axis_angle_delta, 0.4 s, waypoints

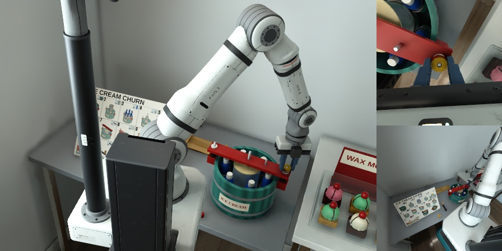R 306 -390 956, 0 0 -100, 23 -97 0, 28. Base. Camera -750 -182 1852, 80 11 -59, 18 -98 6

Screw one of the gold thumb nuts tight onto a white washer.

position: 0.0 0.0 0.0; rotation: 0.00 0.00 -1.00 49.0; gripper: 2.2
